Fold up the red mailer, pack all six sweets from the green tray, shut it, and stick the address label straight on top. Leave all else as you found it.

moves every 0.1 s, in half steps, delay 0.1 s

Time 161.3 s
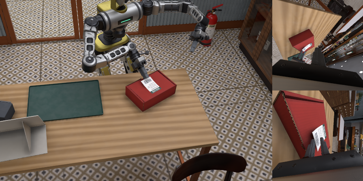C546 R534816590551557436536418455018e447786583 L604785621467555424536433435000e607770732

R483478521523502519482
R502476498537500531500
R519480475550500541500
R531494463554500543500
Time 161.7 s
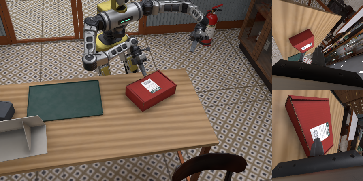C546 R532812591539577450548437439000e449781582 L604785622467555424536433436000e607770732

R537508459554500541500
R533522459550500539500
R529532464545500536500
R522542473536500527500
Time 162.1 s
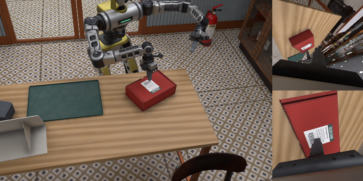C546 R539814583514597481560476424000e461776583 L604785621467556424536433435000e607770732

R512546484518500514500
R503540494505500503500
R499520496
R500500498
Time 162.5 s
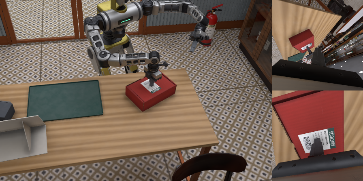C546 R542822580502600498562497422000e470778586 L604785622467555424536433436000e607770732

R498482498
R498480500500502500540
R500506500500500500540
R502526500500500500533
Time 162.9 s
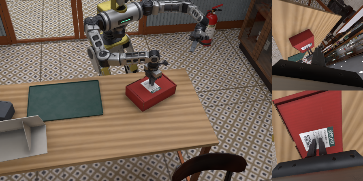C546 R542820580502600498562498421024e470777586 L604785622467555424536433436000e607770732

R500520500
R500500500
R500482500
R500480500500500500540
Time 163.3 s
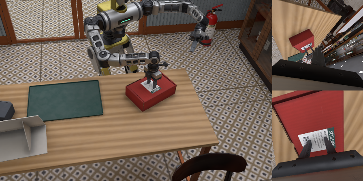C546 R542822579501600498562498422042e470778586 L604785621467555424536433435000e607770732

R500506500500500500540
R500526500500500500514
R500520500
R498496500
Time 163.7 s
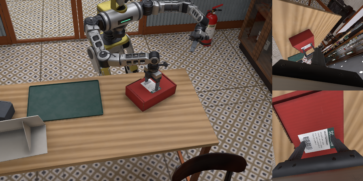C546 R542822579502600498562497422086e470778586 L604785622467555424536433435000e607770732

R498472500
R496442503498500498500
R491422511493500495500
R484416518489500491500e474448487
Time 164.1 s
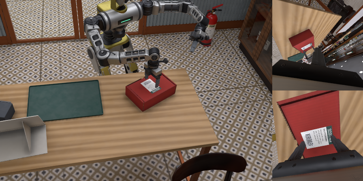C546 R541814580503600497562496422086e470775586 L604785621467555424536433435000e607770732

R483414521488500489500e468434488
R486430518491500493500e479440495
R493466509495500497500e492466499
R498494502
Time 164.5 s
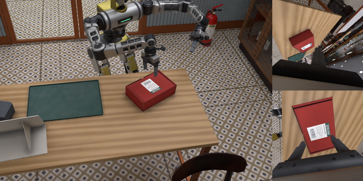C546 R538798584509599489562486422086e464763584 L604786622467555424536433435000e607770732

hold
hold
hold
hold
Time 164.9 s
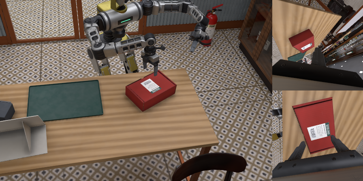C546 R538798584509599489561486422086e464762584 L604785622467555424536433436000e607770732

hold
hold
hold
hold
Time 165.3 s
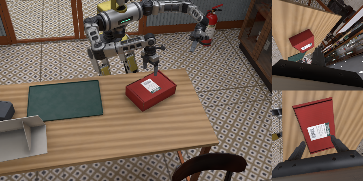C546 R538798584509599489561486422086e464762584 L604785621467555424536433435000e607770732

hold
hold
hold
hold
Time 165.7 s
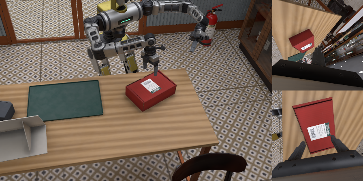C546 R538798584509599489561486422086e464762584 L604785621467555424536433435000e607770732

done
